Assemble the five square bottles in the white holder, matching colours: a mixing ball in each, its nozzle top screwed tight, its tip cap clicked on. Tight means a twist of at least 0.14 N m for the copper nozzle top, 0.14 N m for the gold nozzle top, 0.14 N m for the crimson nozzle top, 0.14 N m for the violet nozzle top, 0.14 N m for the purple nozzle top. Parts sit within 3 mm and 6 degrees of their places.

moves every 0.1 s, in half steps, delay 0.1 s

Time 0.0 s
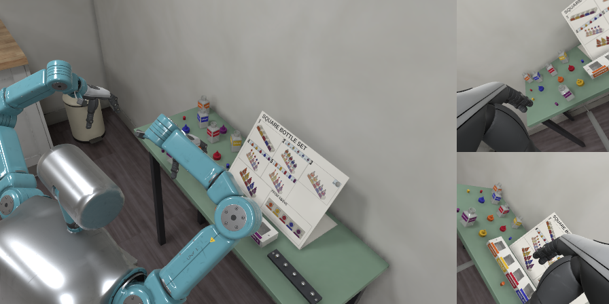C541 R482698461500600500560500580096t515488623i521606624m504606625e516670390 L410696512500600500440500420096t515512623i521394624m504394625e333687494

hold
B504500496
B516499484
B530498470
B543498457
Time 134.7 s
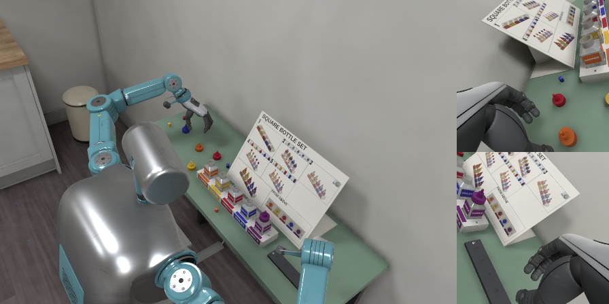C541 R572736402500600499552501585025t515527624i524567625m506566625e540713317 L484748570501600499401501512047t516484625i524422626m506422625e399713544

L455528582500464502500e481500495
L456530578500464500500
L461528571502468500500
L471524556502474500500
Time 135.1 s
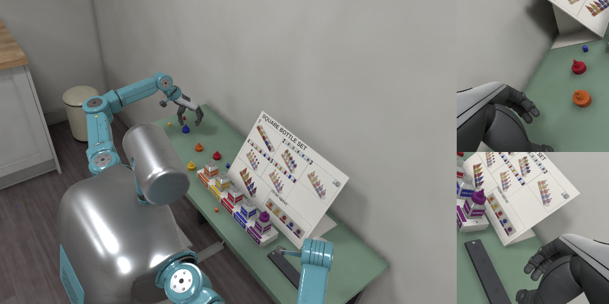C541 R572736402500600499552501585025t515527624i524567625m506566625e540713317 L475754588500600499401500485047t516484625i524422626m506422625e395714543

L478518540500482500500
L489508520500490500500
L497502507
L500500500
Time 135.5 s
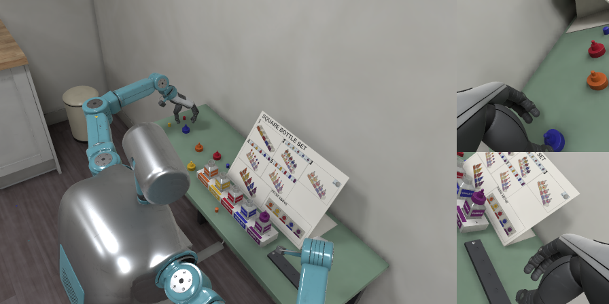C541 R572735402500600499552501585025t515527624i524567625m506566625e540713317 L471757595501600499403500474047t516484625i524422626m506422625e394715543

hold
hold
hold
L502500500
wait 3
L500518500500500502500
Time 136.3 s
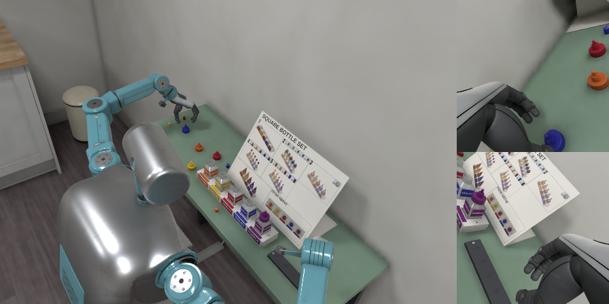C541 R572735402500600499552501585025t515527624i524567625m506566625e540713317 L471757595501600500403500474047t516484625i524422626m506422625e395715543

L498536500
L498546502
L498546502500498500500
L500538500
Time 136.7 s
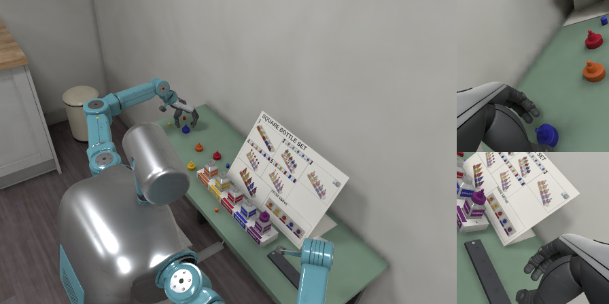C541 R572735402500600499552501585025t515527624i524567625m506566625e540713317 L471765595500600500403500474047t516484625i524422626m506422625e395716543

L500526500
L500514500
hold
hold
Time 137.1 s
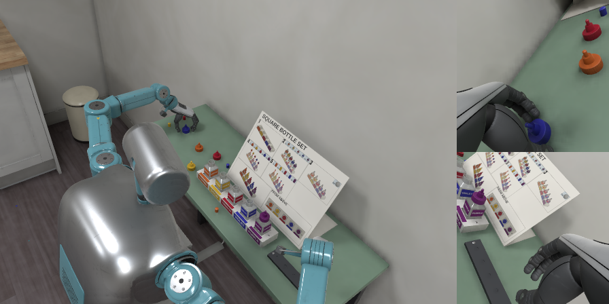C541 R572735402500600499552501585025t515527624i524567625m506566625e540713317 L471770595500600500404499473047t516484625i524422626m506422625e395718543

hold
L500500500t499493500i500507500m500506500
Lt499487500i500513500m500511500
L500502500t500487500i500512499m500512500
Lt500495500m500505500
Lt501496499i500504499m500502499
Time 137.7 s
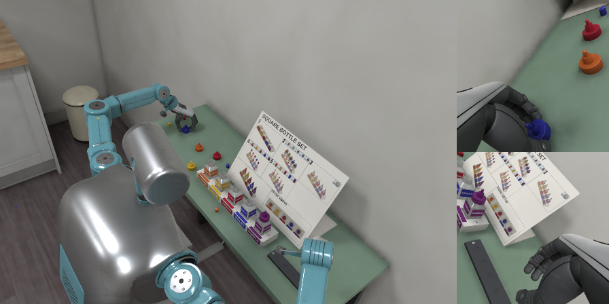C541 R572735402500600499552501585025t515527624i524567625m506566625e540713317 L471770595500600500404500473028t515475625i524433626m506431626e395718543

Lt501485495i499508498m500506497
Lt503474491i498513496m500511495
L500498500t503472490i497515495m500512495
L500486500500498500500i497516495m500513495
